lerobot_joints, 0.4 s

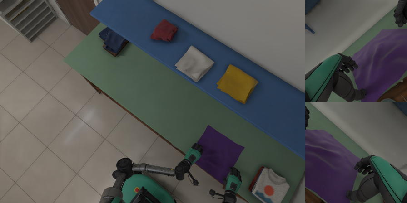R joints 30 44 -22 113 23 -53 29, 610 -227 33, 37 5 -93, 92 13 37, 61, tips 15 9 125, 21 85 125, 4 85 126, -12 84 121, -28 87 109. L joints 49 20 -53 106 -2 -71 51, 597 -1 28, 37 -6 -93, -92 14 -37, 60, tips 15 -9 124, 21 -84 125, 4 -85 125, -13 -85 122, -28 -87 109. Torso joints 168. Base. Camera 437 227 1219, 21 17 -96, 60 -80 0
{"right_j1.pos": 29.8, "right_j2.pos": 44.5, "right_j3.pos": -21.6, "right_j4.pos": 112.9, "right_j5.pos": 23.4, "right_j6.pos": -53.3, "right_j7.pos": 29.4, "right_grip.pos": 63, "right_thumb_x.pos": 15.0, "right_thumb_y.pos": 8.8, "right_thumb_z.pos": 124.6, "right_index_x.pos": 21.2, "right_index_y.pos": 84.5, "right_index_z.pos": 125.3, "right_middle_x.pos": 4.4, "right_middle_y.pos": 84.6, "right_middle_z.pos": 125.6, "right_ring_x.pos": -12.2, "right_ring_y.pos": 84.5, "right_ring_z.pos": 121.4, "right_little_x.pos": -27.7, "right_little_y.pos": 87.0, "right_little_z.pos": 109.3, "left_j1.pos": 49.0, "left_j2.pos": 20.5, "left_j3.pos": -52.6, "left_j4.pos": 106.0, "left_j5.pos": -2.0, "left_j6.pos": -70.5, "left_j7.pos": 50.9, "left_grip.pos": 63, "left_thumb_x.pos": 15.3, "left_thumb_y.pos": -9.4, "left_thumb_z.pos": 123.8, "left_index_x.pos": 21.0, "left_index_y.pos": -84.0, "left_index_z.pos": 125.4, "left_middle_x.pos": 3.8, "left_middle_y.pos": -84.9, "left_middle_z.pos": 125.3, "left_ring_x.pos": -12.8, "left_ring_y.pos": -85.1, "left_ring_z.pos": 121.7, "left_little_x.pos": -27.6, "left_little_y.pos": -86.6, "left_little_z.pos": 108.8, "t1.pos": 168.1, "forward.pos": 0.0, "left.pos": 0.0, "turn_left.pos": 0.0}

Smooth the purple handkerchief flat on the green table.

{"right_j1.pos": 29.6, "right_j2.pos": 44.2, "right_j3.pos": -21.8, "right_j4.pos": 112.3, "right_j5.pos": 23.0, "right_j6.pos": -52.7, "right_j7.pos": 29.3, "right_grip.pos": 63, "right_thumb_x.pos": 14.8, "right_thumb_y.pos": 9.1, "right_thumb_z.pos": 124.7, "right_index_x.pos": 20.5, "right_index_y.pos": 84.7, "right_index_z.pos": 125.9, "right_middle_x.pos": 4.4, "right_middle_y.pos": 84.4, "right_middle_z.pos": 125.6, "right_ring_x.pos": -12.2, "right_ring_y.pos": 84.6, "right_ring_z.pos": 121.4, "right_little_x.pos": -27.6, "right_little_y.pos": 87.0, "right_little_z.pos": 109.3, "left_j1.pos": 49.0, "left_j2.pos": 20.4, "left_j3.pos": -52.7, "left_j4.pos": 105.8, "left_j5.pos": -2.1, "left_j6.pos": -70.4, "left_j7.pos": 51.0, "left_grip.pos": 68, "left_thumb_x.pos": 15.2, "left_thumb_y.pos": -4.1, "left_thumb_z.pos": 124.8, "left_index_x.pos": 20.9, "left_index_y.pos": -83.4, "left_index_z.pos": 125.2, "left_middle_x.pos": 3.8, "left_middle_y.pos": -84.7, "left_middle_z.pos": 125.4, "left_ring_x.pos": -12.8, "left_ring_y.pos": -84.5, "left_ring_z.pos": 121.7, "left_little_x.pos": -27.4, "left_little_y.pos": -85.8, "left_little_z.pos": 108.9, "t1.pos": 168.0, "forward.pos": -0.1, "left.pos": 0.0, "turn_left.pos": 0.0}
